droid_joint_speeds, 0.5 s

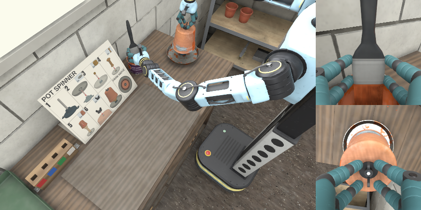R joints 86 8 -79 51 80 -95 24, 590 -59 234, 0 0 -100, 95 32 0, 15, tips 19 -16 131, 19 16 131, -19 16 131, -19 -16 131. L joints 51 29 -68 51 -135 -6 -73, 746 193 127, 90 -37 -25, -38 -93 0, 44, tips 19 30 131, 19 -30 131, -19 -30 130, -19 31 131. Torso joints 801. Base. Camera 83 757 935, 35 -40 -85, -76 -65 -1

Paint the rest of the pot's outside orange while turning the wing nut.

[0.00, 0.00, 0.00, 0.00, 0.00, 0.00, 0.00, 0.86, 0.000, 0.000, 0.000, 0.000, 0.000, 0.000, 0.000, 0.000, 0.000, 0.000, 0.000, 0.000, 0.00, -0.01, -0.01, -0.01, 0.00, -0.01, 0.00, 0.74, 0.000, 0.000, 0.000, 0.000, 0.000, 0.000, 0.000, 0.000, 0.000, 0.000, 0.000, 0.000, 0.000, 0.000, 0.000, 0.000]
